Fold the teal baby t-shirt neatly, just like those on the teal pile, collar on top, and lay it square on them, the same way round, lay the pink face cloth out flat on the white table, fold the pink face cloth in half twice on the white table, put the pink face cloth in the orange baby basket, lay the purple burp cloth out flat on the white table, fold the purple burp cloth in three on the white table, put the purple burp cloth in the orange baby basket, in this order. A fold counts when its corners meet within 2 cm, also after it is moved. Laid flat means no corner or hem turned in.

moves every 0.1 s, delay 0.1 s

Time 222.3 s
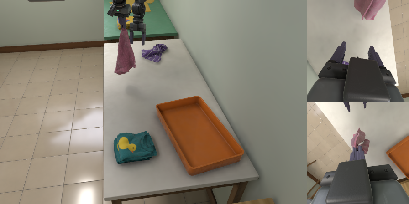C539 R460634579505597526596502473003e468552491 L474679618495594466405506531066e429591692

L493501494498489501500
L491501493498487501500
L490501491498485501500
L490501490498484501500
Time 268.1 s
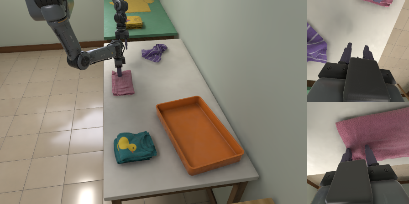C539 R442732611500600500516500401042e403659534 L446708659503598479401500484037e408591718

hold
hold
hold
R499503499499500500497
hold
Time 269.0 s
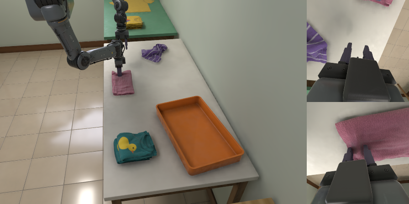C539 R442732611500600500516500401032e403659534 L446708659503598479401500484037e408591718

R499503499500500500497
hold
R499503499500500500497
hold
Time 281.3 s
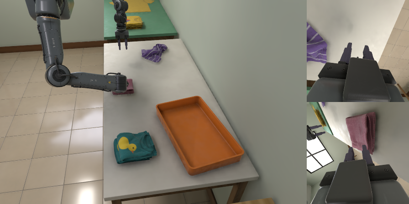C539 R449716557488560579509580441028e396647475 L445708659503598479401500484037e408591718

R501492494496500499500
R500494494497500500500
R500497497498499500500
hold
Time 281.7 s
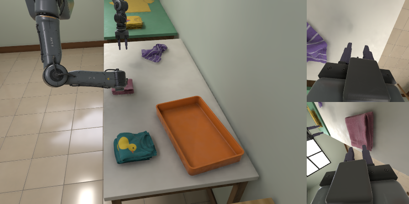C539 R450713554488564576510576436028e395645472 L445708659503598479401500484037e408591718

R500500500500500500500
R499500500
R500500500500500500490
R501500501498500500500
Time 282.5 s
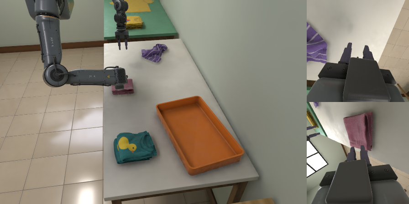C539 R449713555489569571511572432018e396645472 L445708659503598479401500484037e408591718

R501502504492500499500
R500503505490500498500
R500503505489500498500
R500504505488500498500
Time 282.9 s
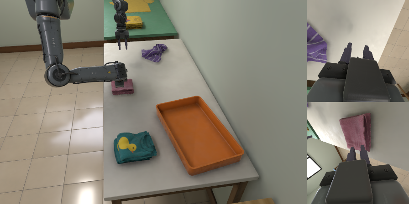C539 R450714557491579561512562422018e397645473 L445708659503598479401500484037e408591718

R500505505486500498500
R500505505485500498500
R500505505484500498500e520503511
R500506505483500498500e526501511
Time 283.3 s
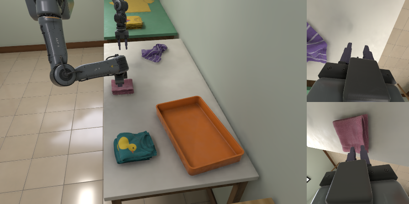C539 R450716559493590543514543411018e402647477 L445708659503598480401500484037e408591718

R500507505484500497500e528500513
R500509506485500498500e527501516
R499511506486500498500e527501520
R499511506487500498500e526501521
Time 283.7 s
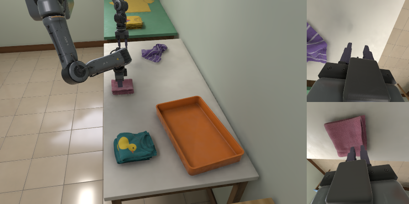C539 R450720561497598520515520403018e413648483 L445708659503598479401500484037e408591718

R500512503487500498500e524501522
R500511501489500498500e520500520
R500510501492500499500e514500516
R500509499495500500500e509499508
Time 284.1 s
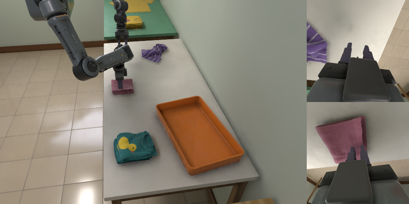C539 R450725563500600502515502401018e424648492 L445708659503598480401500484037e408591718

R500508499e506497501
R500506499e505496498
R500506500e504497498
R499505501e502499498
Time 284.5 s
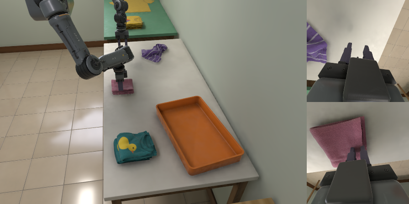C539 R450728562500600499515499401018e427647493 L445708659503598479401500484037e408591718

R500504501
R500504500
R500504500
R500503500
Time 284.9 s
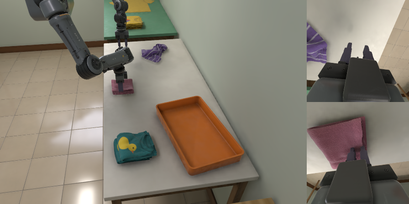C539 R450730563500600499515499401018e427647493 L445708659503598479401500484037e408591718

R500503500
hold
hold
R499499500
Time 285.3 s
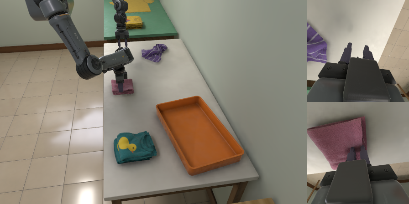C539 R450730563500600499515500401018e427647493 L445708659503598479401500484037e408591718

R499495500
R499493500
R498491500e506495498
R496490499e508494497
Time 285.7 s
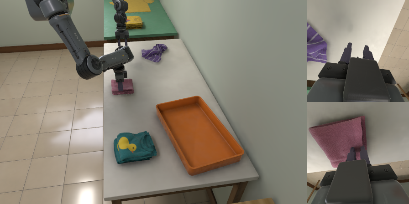C539 R449728563500600500515500401018e427647493 L445708659503598479401500484037e408592718

R494492499e506495496
R487496498e505495494
R482498498e504494493
R484501497e500497494
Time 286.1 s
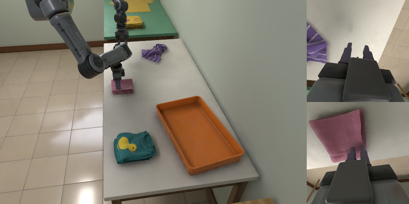C539 R445725562500600500515500401018e430644491 L445708659503598479401500484037e408591718

R489503498
R493506499
R497509500
R498510499
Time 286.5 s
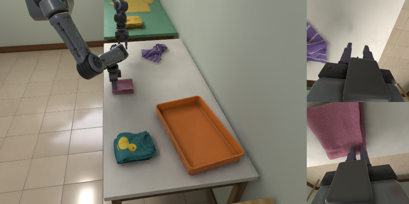C539 R441727561500600499515499401018e430644489 L445708659503598479401500484037e408591718

R499509500
R499508500
R499506500
R499504500
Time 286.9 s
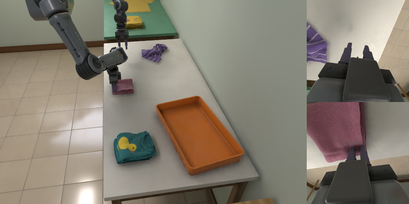C539 R440730561500600499515499401018e428644489 L445708659504598479401500484037e408591718

hold
R499503500
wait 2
R499500500
R499497500
R500494500
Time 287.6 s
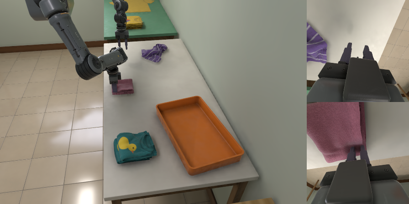C539 R440730561500600500515500401018e428644489 L445708659503598479401500484037e408591718

R501491500
R502489500e507496500
R504488501e511494501
R507488504e516492505
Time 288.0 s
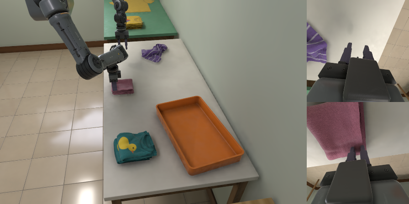C539 R441727561500600500515500401018e430643489 L445708659503598479401500484037e408591718

R510490508e520491509
R513493510e520490510
R513495509e519490510
R511497507e516491509
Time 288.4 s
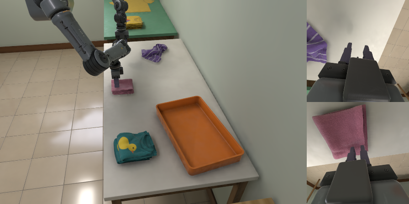C539 R445722564500600500515500401018e437640492 L445708659504598479401500484037e408591718

R508498506e511494507
R504499503e505497503
hold
hold
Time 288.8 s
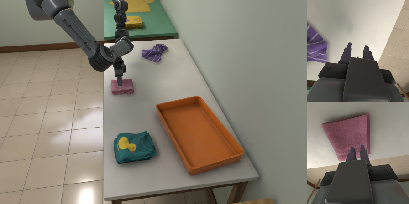C539 R449721567500600500515500401018e442637495 L445708659503598479401500484037e408591718

R500504501
R501507503
R502510504
R502512505
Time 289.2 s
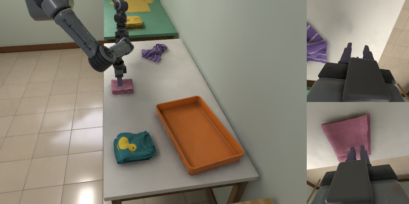C539 R449723567500600500515500401018e442637496 L445708659503598479401500484037e408591718

R501513504
R501512503
R501510502
R500507502
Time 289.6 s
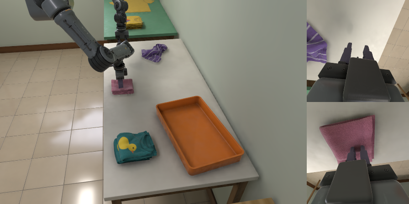C539 R449728569500600499515499401018e441639498 L445708659503598479401500484037e408591718

R499505501
hold
R500502501
hold
hold
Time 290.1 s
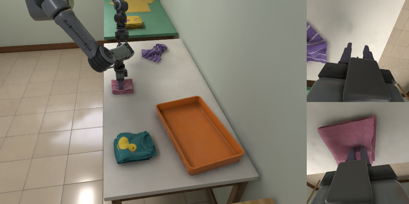C539 R449730569500600499515499401018e441639499 L445708658503598479401500484037e408591718

R497502501
R495502500
R492502500
R489502499
R487502498
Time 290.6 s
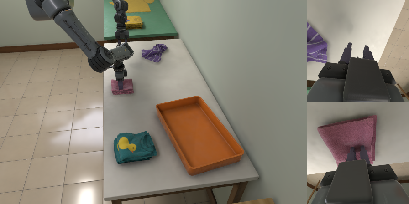C539 R448730569500600499515499401018e440640498 L446708659504598479401500484037e408591718

R486502498
R484502497
R481502496
R480502496
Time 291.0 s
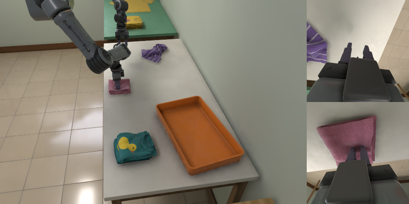C539 R444730568500600500515500401018e438641497 L446708659504598479401500484037e408591718

R480503496
R480502497e496501496
R481502496
R483502496
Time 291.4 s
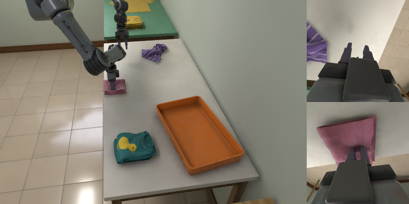C539 R436730567500600500515500401018e436642495 L446708659504598479401500484037e408591718

R484502497
R487502497
R489502498
R491502498
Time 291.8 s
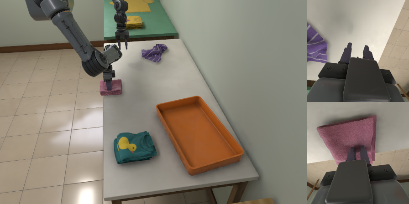C539 R430730566500600500515500401018e434642493 L446708659504598479401500484037e408591718

R492502498
R494502498
hold
hold
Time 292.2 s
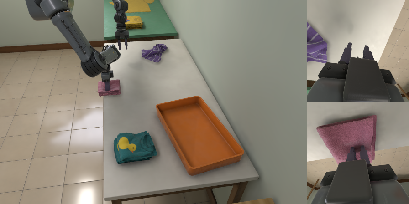C539 R428730566500600500515500401018e433643493 L446708659504598479401500484037e408591718

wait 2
R498500499 L499500499500500498533
R498498499 L500499498500500497500
R498497499 L499499497501500497500
R500495499 L501498497501500496500
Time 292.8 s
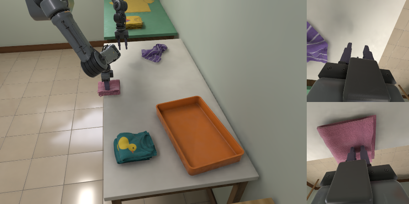C539 R428730566500600500515500401018e433643493 L445707658506598479401502484037e407591718

R501494499 L500498496501500495500
R501493499 L500498496501500494500
R501492499 L500499496501500494500
R501491499 L501499495502500493500
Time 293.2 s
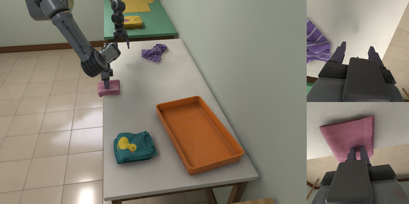C539 R428727566500600500515500401018e434642493 L446707657513597481402510484070e405592719

R501490499e508496501 L501498494502500492500
R501488499e512493502 L500498493502500492500
R501487499e514490502 L500498492502500491500
R501486497500498500500e515488501 L501498491502500490500
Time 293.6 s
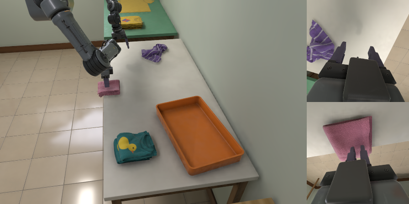C539 R428722565500600500515500401018e437641493 L446706654524596484404522485070e402593720

R502484493501494499500e511488492 L500498490502500489500
R503483488503489498500e504487481 L499498489502500488500e488512502
R504481480504487497500 L499498487502499487500e485517501
R505480472504486497500 L499498486502499487500e487519499
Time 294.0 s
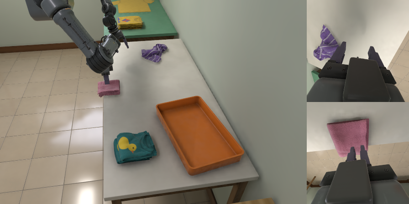C539 R430715562502600502524502403018e441635489 L446705650539591487408538486070e399597721

R507479464504485497500 L499498486503500486500e491522496
R508479459504485497500 L499498485503500486500e494528492
R508479456504485497500 L498498485503499486500e496535486
R507481456504485498500 L498499486504497487500e499542479
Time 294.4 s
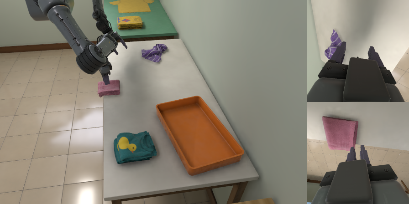C539 R432706547505599509545506411018e436622468 L445704644557582491418556487070e395607719

R507483459503485497500 L498500486505497487500e499548473
R508485462503485496500 L498501485505497487500e496550468
R507487465501487495500 L496501485504497487500e491548466
R507488467499488494500 L496501484504497488500e484543467
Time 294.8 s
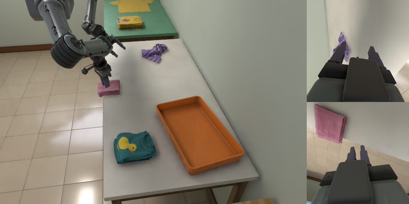C539 R436698529507599515565507424018e422602448 L444704637571570499430571488070e393626709

R507490470499489495500 L497501485504497488500e473539469
R507491471499490495500 L497502485504497489500e461534472
R505492473499490495500 L496502487503497490500e459527475
R505493476499491496500 L496502489503498491500e464521477
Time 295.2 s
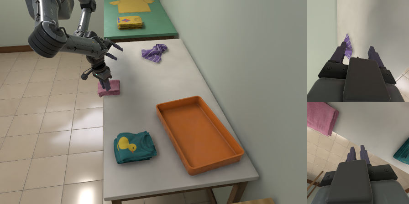C539 R439693515513598515577500436018e411587441 L442705631582557506443582490070e382642696

R506494479499492496500 L497501489503498492500e471516478
R506495481499493496500 L497501490502498493500e476513479
R504496482499494497500 L497502491502499494500e481510482
R503497485499495497500 L497502492502499495500e485508484
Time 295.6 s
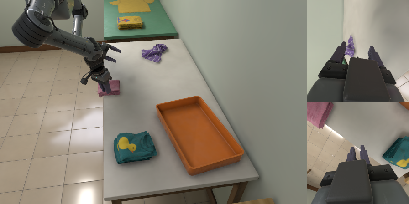C539 R441690505517597515584494446018e404577438 L440705626588547511454588491070e368650686

R504497487499496497500 L498501493501499495500e488507486
R503497488500496498500 L498501494501499496500e490506487
R503498489500496498500 L498501494502499497500e491505488
R502499490499497498500 L498501495501499497500e492504489
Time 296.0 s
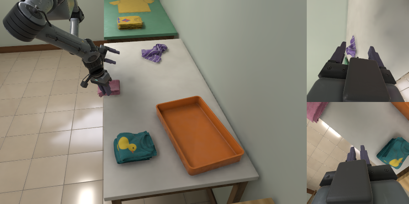C539 R443689498519597516588490453018e399571438 L439706623591539514461592493070e362654678

R501499494 L498501497
hold
hold
hold
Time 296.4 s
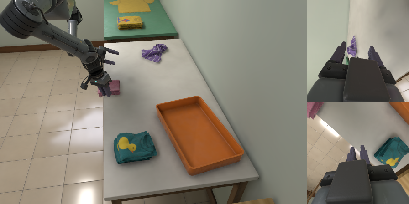C539 R443689496520597516589488455018e398570438 L439706621592538514463593494070e360654677

hold
B496495500
B490486500
L499501497500500500500 B483476500
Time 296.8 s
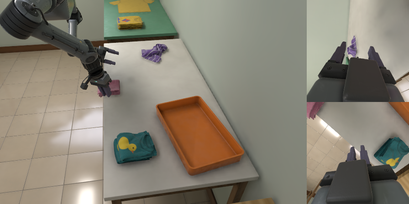C539 R443689495521597516589488455018e398570437 L438706621592537514463593494070e360654676

B476467500
L499500498 B471460500
B467454500
B464451500
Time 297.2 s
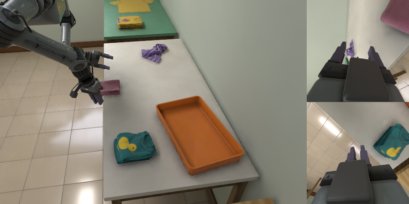C539 R434689478520597516589488455018e390570422 L429706603592537514463593494070e352654661

B463449500
B464450500
B466453500
B469457500
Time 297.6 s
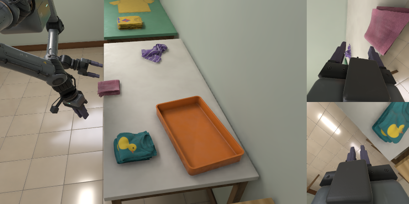C539 R421689453520597515589488455018e378570397 L417706578592538514463593494070e340654636

B474463500
B479472500
B486481500
B493490500
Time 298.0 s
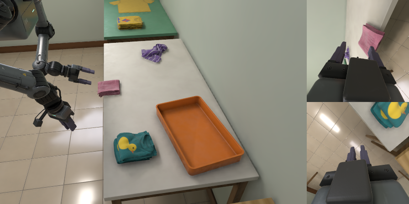C539 R413688436520597515589488455018e368570379 L408707561592538514463593494070e331654618

hold
hold
hold
hold
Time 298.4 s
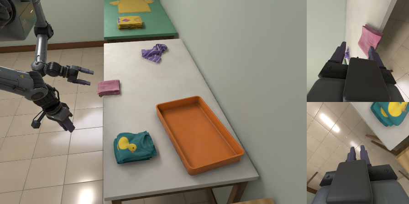C539 R412689435521597516589488455018e367570376 L408706560592537515463593494070e329654615

hold
hold
hold
L500503500500500500509
L499507500500500499500e494501496
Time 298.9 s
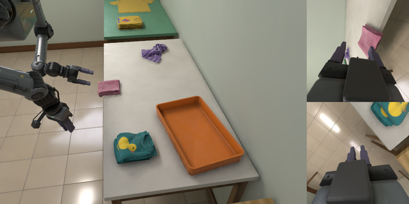C539 R412689435520597516589488455018e367570376 L408706560592537514463593494070e329654615

L499509500e491501495
L499511501500500499500e491501494
L500512501e490501492
L499515501501500499500e488502490
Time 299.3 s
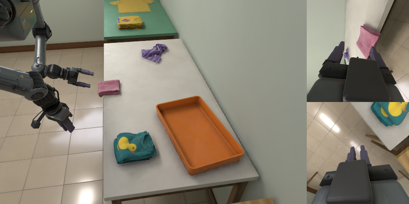C539 R412689435520597516589488455018e367570376 L407710560592536514465593494079e326655613

L499517501501500498500e488503488
L499519501500500497500e489503486
L500521501500500497500e490503483
L501523500501500498500e492503481
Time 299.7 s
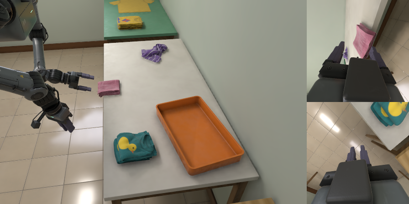C539 R412689435520597516589488455018e367570376 L407718561593533515468594495079e321656608

L503525500501500498500e497505477
L505526501500500497500e499505474
L509523501500500497500e504506476
L511518502501500497500
